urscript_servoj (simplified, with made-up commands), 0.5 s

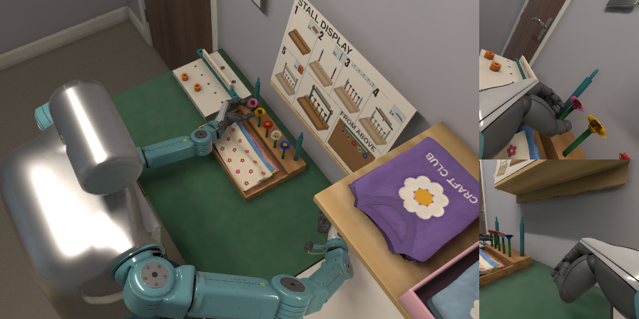R joints 76 35 -121 51 44 40 85, 610 -190 77, 8 74 -67, 90 24 37, 0, tips 21 44 80, 18 47 124, 6 44 75. L joints 16 2 -10 77 -74 -31 164, 628 249 85, 94 -28 -21, -28 -96 1, 26, tips 15 -26 124, 21 -68 126, 4 -67 125. Torso joints 314. Base. Camera 64 -550 1399, 28 42 -86, 85 -53 2
right: servoj([1.3305, 0.6114, -2.1168, 0.8898, 0.7721, 0.6911, 1.4782])
right: rq_move(255)
right: set_thumb([0.021, 0.044, 0.080])
right: set_index([0.018, 0.047, 0.124])
right: set_middle([0.006, 0.044, 0.075])
left: servoj([0.2855, 0.0320, -0.1711, 1.3426, -1.2919, -0.5368, 2.8680])
left: rq_move(185)
left: set_thumb([0.015, -0.026, 0.124])
left: set_index([0.021, -0.068, 0.126])
left: set_middle([0.004, -0.067, 0.125])
set_torso([0.314])
set_base([0.000, 0.000, 0.0000])

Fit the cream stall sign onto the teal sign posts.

right: servoj([1.3227, 0.6360, -2.0712, 0.9609, 0.8022, 0.6356, 1.4158])
right: set_index([0.018, 0.047, 0.125])
left: servoj([0.1880, 0.0526, -0.1569, 1.4776, -1.2267, -0.5375, 2.7954])
left: set_thumb([0.015, -0.025, 0.124])
set_base([0.000, 0.000, 0.0002])
